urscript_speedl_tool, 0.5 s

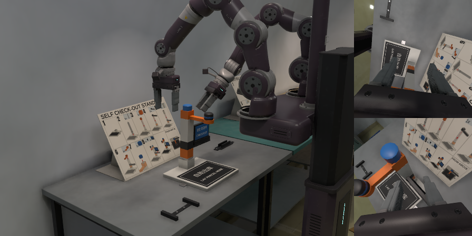R 103 407 1606, -63 75 -23, -31 3 95, 46. L -44 352 1402, 0 100 -1, -84 0 55, 67. Base. Camera 676, 0 27 96, 100 1 0

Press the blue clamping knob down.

speedl(in_tool([0.081, -0.038, -0.029, -0.47, -0.06, 0.54]), a=5) # right
rq_move(122) # right
speedl(in_tool([0.000, 0.000, 0.000, 0.00, 0.00, 0.00]), a=5) # left
rq_move(73) # left
set_base([0.000, 0.000, 0.000])
